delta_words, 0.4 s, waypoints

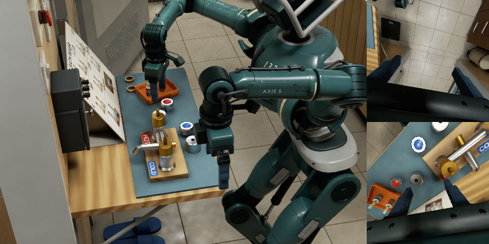R -123 1092 1656, 0 100 -1, -28 -1 -96, 68. L 39 867 1015, 0 100 0, 19 0 -98, 110. Base. Camera 1263, -2 59 81, 100 4 0

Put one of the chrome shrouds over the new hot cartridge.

R left 7 down 73 away 49 ccw 13 L right 0 tipaway 0 B500500500
